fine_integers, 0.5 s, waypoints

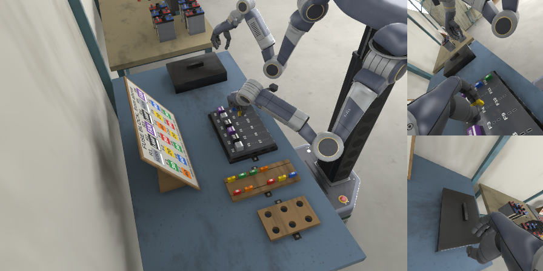R 383 -450 167, 0 1 -100, 83 -56 0, 30, tips 15 25 124, 21 69 125, 4 69 125, -12 70 122, -28 72 109. L 440 -41 112, -1 -1 -100, 1 100 -1, 4, tips 15 -38 124, 23 -57 125, 6 -56 125, -10 -43 56, -22 -41 51. Base. Camera 785 795 993, -13 -65 -75, -95 29 -8
38343,-45022,16725,-27711,-14668,-68,2993,1493,2453,12431,2097,6942,12528,406,6949,12519,-1241,7009,12173,-2782,7211,10909,44022,-4146,11237,-87,-31336,210,357,1495,-3802,12434,2296,-5707,12499,568,-5612,12501,-1003,-4296,5582,-2182,-4133,5079,0,0,0

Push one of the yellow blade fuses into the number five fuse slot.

38350,-45047,16711,-27709,-14669,-76,3031,1504,2422,12436,2092,6955,12557,408,6992,12532,-1245,7012,12178,-2775,7196,10908,43268,-9075,7848,-88,-31411,341,32,1609,-5900,11537,2140,-4720,12116,517,-4547,11946,-1015,-4323,5564,-2143,-4134,5078,-5,-2,0
